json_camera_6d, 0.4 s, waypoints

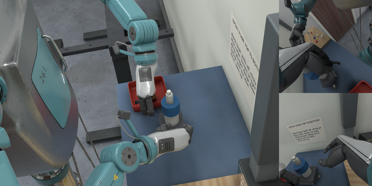R 97 88 988, 19 -21 96, 98 2 -19, 16, tips 16 25 125, 15 68 125, 6 44 74. L 23 41 1127, 13 68 72, -3 -72 69, 24, tips 15 -26 124, 21 -64 125, 4 -64 125. Camera 955, -13 -68 -72
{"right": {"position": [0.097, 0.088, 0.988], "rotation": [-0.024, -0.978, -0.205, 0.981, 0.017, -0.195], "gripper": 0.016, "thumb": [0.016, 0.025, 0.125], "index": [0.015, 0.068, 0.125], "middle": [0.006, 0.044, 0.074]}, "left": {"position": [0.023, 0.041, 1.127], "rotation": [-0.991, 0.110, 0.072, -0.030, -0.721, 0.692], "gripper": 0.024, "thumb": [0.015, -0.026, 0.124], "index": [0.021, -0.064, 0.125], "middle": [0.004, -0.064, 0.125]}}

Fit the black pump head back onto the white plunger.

{"right": {"position": [0.097, 0.088, 0.988], "rotation": [-0.023, -0.978, -0.205, 0.981, 0.017, -0.195], "gripper": 0.016, "thumb": [0.016, 0.025, 0.125], "index": [0.015, 0.068, 0.125], "middle": [0.006, 0.044, 0.074]}, "left": {"position": [0.039, -0.003, 1.075], "rotation": [-0.935, 0.325, -0.143, -0.331, -0.653, 0.681], "gripper": 0.009, "thumb": [0.016, -0.035, 0.122], "index": [0.021, -0.057, 0.124], "middle": [0.004, -0.061, 0.124]}}
